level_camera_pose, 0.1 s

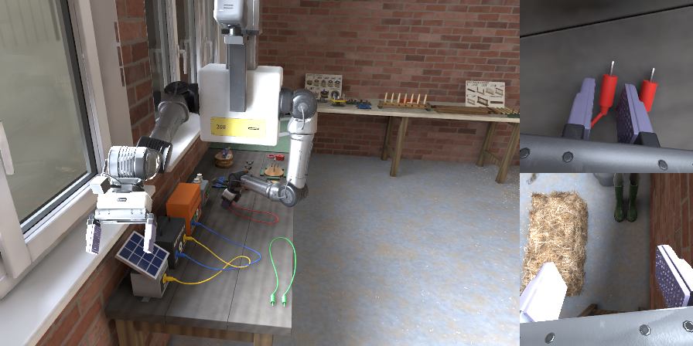R -257 428 572, 5 71 -70, -100 -1 -8, 94. L -143 900 1571, -36 92 17, 43 0 90, 26. Base. Camera 919, 1 42 91, 100 -3 0
R436607393505571430400499492094 L464725643464592517543500590026 B500500500

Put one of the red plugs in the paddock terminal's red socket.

L464725643464592517543500590000
